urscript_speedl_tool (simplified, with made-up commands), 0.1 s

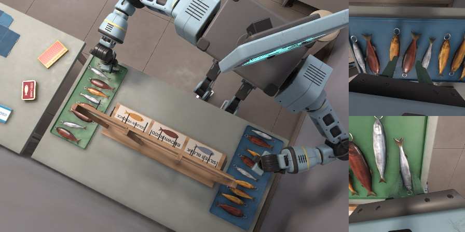R -336 1427 538, 0 100 0, 22 0 98, 25. L 420 1382 18, 3 100 1, -61 2 -79, 48. Base. Camera 1447, 0 98 19, 100 0 0

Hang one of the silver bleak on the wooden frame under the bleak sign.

right: speedl(in_tool([-0.034, -0.043, -0.110, 0.07, -0.11, 0.26]), a=5)
right: rq_move(203)
left: speedl(in_tool([0.000, 0.000, 0.000, 0.00, 0.00, 0.00]), a=5)
left: rq_move(143)
set_base([0.000, 0.000, 0.00])
